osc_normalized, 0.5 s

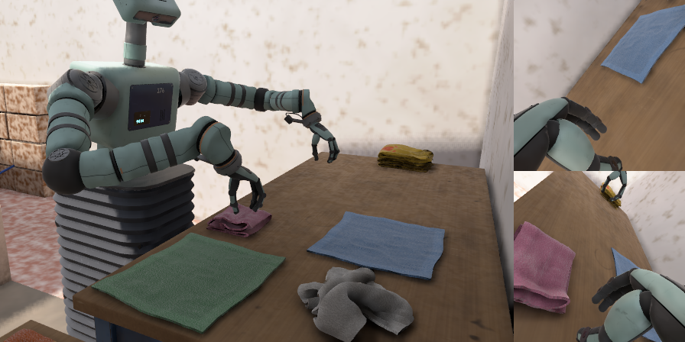R 518 -158 890, 0 0 -100, 49 87 0, 33, tips 13 17 105, 18 62 105, 3 62 105. L 555 294 924, 0 0 -100, -99 13 0, 33, tips 12 -16 105, 17 -63 106, 3 -63 105. Base. Camera 962 -966 1214, -44 86 -25, 89 46 1

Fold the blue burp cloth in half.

[0.341, 0.087, -0.029, -0.008, 0.007, -0.505, 0.19, 0.000, 0.000, 0.000, 0.000, 0.000, 0.000, 0.000, 0.000, 0.000, 0.273, -0.335, -0.112, 0.001, 0.009, 0.015, 0.17, 0.000, 0.000, 0.000, 0.000, 0.000, 0.000, 0.000, 0.000, 0.000, 0.000, 0.000, 0.000]
